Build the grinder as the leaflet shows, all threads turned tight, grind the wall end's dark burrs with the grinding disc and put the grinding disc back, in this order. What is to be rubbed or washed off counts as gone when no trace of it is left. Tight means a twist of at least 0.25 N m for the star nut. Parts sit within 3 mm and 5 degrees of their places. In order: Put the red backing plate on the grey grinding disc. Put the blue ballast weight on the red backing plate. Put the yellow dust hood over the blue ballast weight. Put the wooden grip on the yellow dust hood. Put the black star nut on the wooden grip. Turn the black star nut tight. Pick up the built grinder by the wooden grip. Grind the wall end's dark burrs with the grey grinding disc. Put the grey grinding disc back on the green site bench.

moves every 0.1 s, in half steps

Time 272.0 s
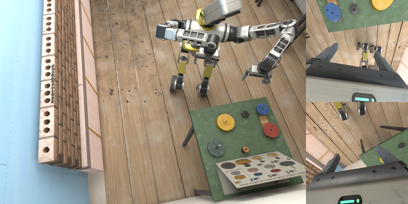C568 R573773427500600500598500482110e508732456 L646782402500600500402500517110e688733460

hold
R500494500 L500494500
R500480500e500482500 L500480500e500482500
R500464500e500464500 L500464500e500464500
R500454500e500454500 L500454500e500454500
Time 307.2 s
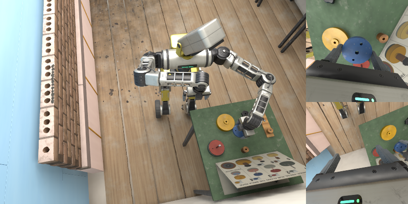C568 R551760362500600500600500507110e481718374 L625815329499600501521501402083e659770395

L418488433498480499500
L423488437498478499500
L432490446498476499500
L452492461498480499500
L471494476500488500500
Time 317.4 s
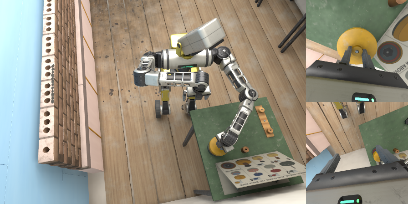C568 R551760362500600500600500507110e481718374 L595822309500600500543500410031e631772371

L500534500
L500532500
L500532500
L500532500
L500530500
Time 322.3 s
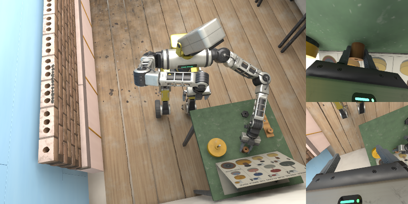C568 R551760362500600500600500507110e481718374 L641843303484577438597499475037e663787407

L500498500500500500490
hold
hold
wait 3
L500492500
L497482501
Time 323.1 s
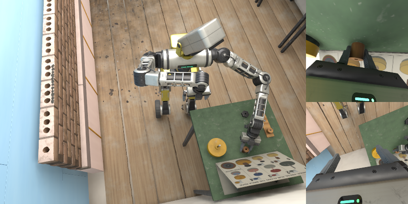C568 R551760362500600500600500507110e481718374 L641842303484577438597499475037e663786407

L489460504
L476440509
L456430515
L437430523
L424438528
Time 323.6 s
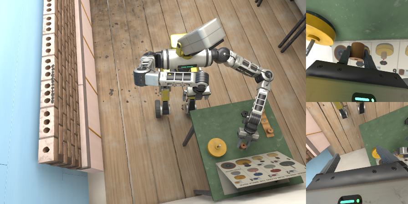C568 R551760362500600500600500507110e481718374 L630826307485576437597499475037e665782408

L415446530
L410452530
L407458531
L409462532
L415468530e485494469
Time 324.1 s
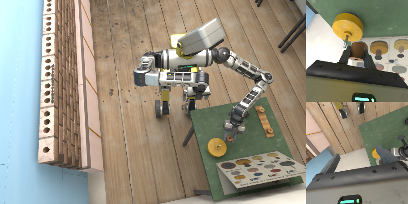C568 R551760362500600500600500507110e481718374 L608815315485577438597499475037e663780403

L436476522
L461486513
L482494507
hold
hold
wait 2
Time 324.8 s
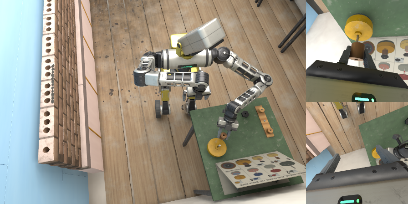C568 R551760362500600500600500507110e481718374 L598811318484577438597499475037e661780399

L498502490
L493502477
L487502459
L486504448
L487510455
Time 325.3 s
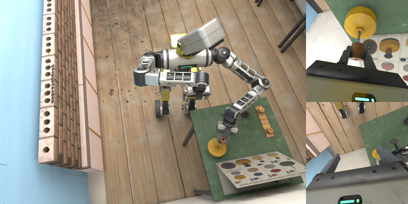C568 R551760362500600500600500507110e481718374 L596812310484577438597499475037e656781393

L491516470
L496524485
L500532496
L500544500
L500552500
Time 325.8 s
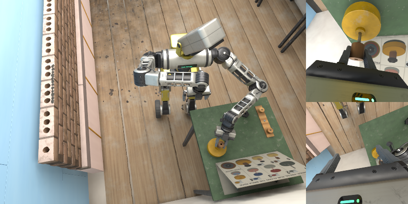C568 R551760362500600500600500507110e481718374 L594819306484577438597499475037e654784391

L500550500
L501556503
L497550501
L499518502
hold
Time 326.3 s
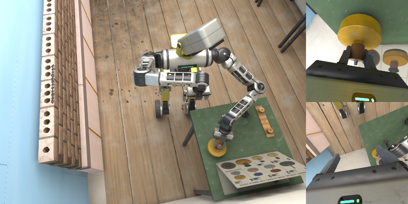C568 R551760362500600500600500507110e481718374 L595829306484576437597499475037e653788392

hold
hold
hold
L499500502501500498524
hold
